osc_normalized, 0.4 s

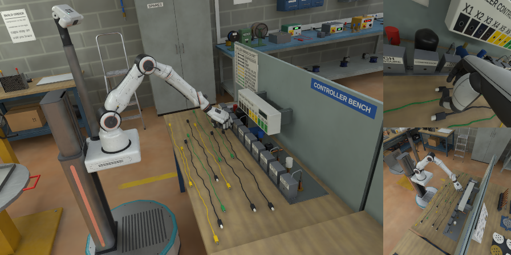R 750 140 37, 10 17 -98, 86 -51 0, 10, tips 24 44 155, 25 89 157, 9 61 106, -14 57 94, -30 56 85. Base. Camera 282 -1368 912, 15 87 -47, 97 -22 -11

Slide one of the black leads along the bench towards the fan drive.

[0.012, 0.013, -0.160, -0.023, 0.013, 0.011, 0.85, 0.000, 0.000, 0.000, 0.000, 0.000, 0.000, 0.000, 0.000, 0.000, 0.000, 0.000, 0.000, 0.000, 0.000, 0.000, 0.000, 0.000, 0.000]
